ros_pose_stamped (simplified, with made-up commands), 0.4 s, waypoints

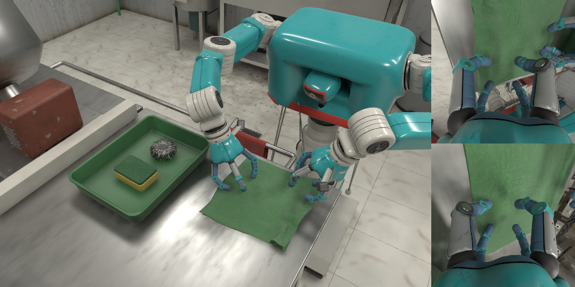R 631 -20 24, -2 45 -89, 68 65 32, 55, tips 0 -34 124, 34 0 124, 0 34 123, -34 0 124. L 582 124 56, 5 -45 -89, 76 -57 33, 54, tips 0 34 123, 33 0 123, 0 -34 123, -34 0 123. Camera 1172 270 672, -63 -42 -65, -55 83 0
right_pose: {position: {x: 0.6310, y: -0.0201, z: 0.0242}, orientation: {x: -0.356, y: -0.905, z: -0.214, w: 0.094}}
right_gripper: {position: 0.0548}
right_thumb: {thumb_x: 0.0000, thumb_y: -0.0339, thumb_z: 0.1237}
right_index: {index_x: 0.0340, index_y: 0.0000, index_z: 0.1235}
right_middle: {middle_x: 0.0000, middle_y: 0.0343, middle_z: 0.1230}
right_ring: {ring_x: -0.0338, ring_y: 0.0000, ring_z: 0.1237}
left_pose: {position: {x: 0.5824, y: 0.1243, z: 0.0563}, orientation: {x: 0.881, y: 0.410, z: -0.077, w: 0.221}}
left_gripper: {position: 0.0544}
left_thumb: {thumb_x: 0.0000, thumb_y: 0.0337, thumb_z: 0.1232}
left_index: {index_x: 0.0335, index_y: 0.0000, index_z: 0.1233}
left_middle: {middle_x: 0.0000, middle_y: -0.0341, middle_z: 0.1231}
left_ring: {ring_x: -0.0341, ring_y: 0.0000, ring_z: 0.1229}

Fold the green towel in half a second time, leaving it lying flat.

right_pose: {position: {x: 0.6316, y: -0.0202, z: 0.0193}, orientation: {x: -0.357, y: -0.904, z: -0.214, w: 0.095}}
right_gripper: {position: 0.0592}
right_thumb: {thumb_x: 0.0000, thumb_y: -0.0381, thumb_z: 0.1248}
right_index: {index_x: 0.0341, index_y: 0.0000, index_z: 0.1237}
right_middle: {middle_x: 0.0000, middle_y: 0.0344, middle_z: 0.1232}
right_ring: {ring_x: -0.0387, ring_y: 0.0000, ring_z: 0.1237}
left_pose: {position: {x: 0.6149, y: 0.1095, z: 0.0551}, orientation: {x: 0.882, y: 0.410, z: -0.076, w: 0.220}}
left_gripper: {position: 0.0546}
left_thumb: {thumb_x: 0.0000, thumb_y: 0.0341, thumb_z: 0.1231}
left_index: {index_x: 0.0342, index_y: 0.0000, index_z: 0.1231}
left_middle: {middle_x: 0.0000, middle_y: -0.0339, middle_z: 0.1233}
left_ring: {ring_x: -0.0340, ring_y: 0.0000, ring_z: 0.1229}
